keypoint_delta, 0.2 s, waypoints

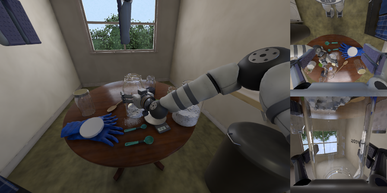R -68 261 470, -51 16 85, -86 0 -51, 112. L -95 8 154, 0 100 0, -99 0 -13, 120. Camera 459, 0 52 85, 100 0 0

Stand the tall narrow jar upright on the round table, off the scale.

R478532501481501491511503502 L500500500
